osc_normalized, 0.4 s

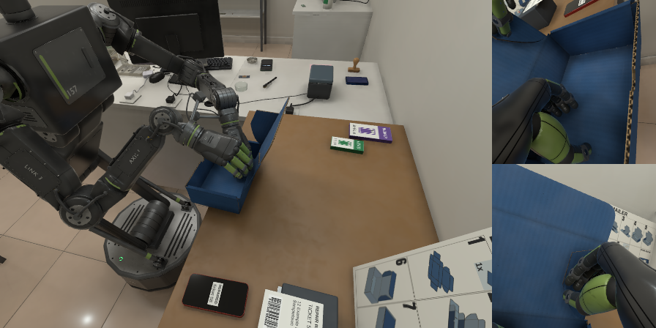R 576 -83 151, 47 17 -87, 85 -34 39, 5, tips 15 36 125, 21 56 125, 4 57 125, -12 58 122, -28 60 109. L 503 18 16, -3 -2 -100, -55 83 0, 54, tips 15 -11 124, 21 -80 125, 4 -81 124, -13 -83 122, -27 -85 109. Base. Camera 708 -509 609, -20 67 -72, 97 24 -6

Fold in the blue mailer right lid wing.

[-0.140, -0.046, 0.024, -0.004, -0.001, 0.141, 0.83, 0.000, 0.000, 0.000, -0.001, 0.008, 0.001, 0.000, 0.000, 0.000, 0.000, 0.000, 0.000, 0.000, 0.000, 0.000, 0.001, 0.003, -0.001, 0.000, 0.000, 0.000, -0.13, 0.000, 0.000, 0.000, 0.000, 0.000, 0.000, 0.000, 0.000, 0.000, 0.000, 0.000, 0.000, 0.000, 0.000, 0.000, 0.000, 0.000, 0.000]
